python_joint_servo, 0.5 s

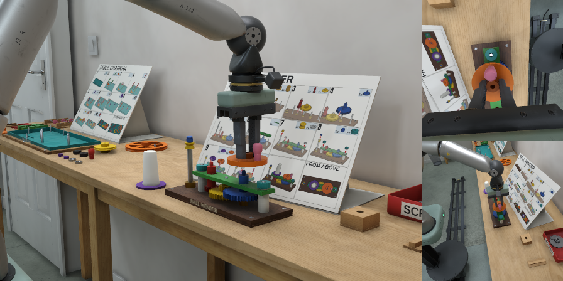R joints -16 27 -31 92 15 65 71, 565 -65 125, 1 -1 -100, -100 -1 -1, 23. Torso joints 391. Base. Camera -97 -842 328, 59 79 -17, 80 -60 -1
arm.servo_j([-0.280, 0.465, -0.544, 1.614, 0.254, 1.129, 1.241])
arm.gripper.move(0.023)
torso.move(0.391)
base.move(0.000, 0.000, 0.000)

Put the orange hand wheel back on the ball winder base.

arm.servo_j([-0.293, 0.466, -0.538, 1.634, 0.258, 1.108, 1.254])
arm.gripper.move(0.000)
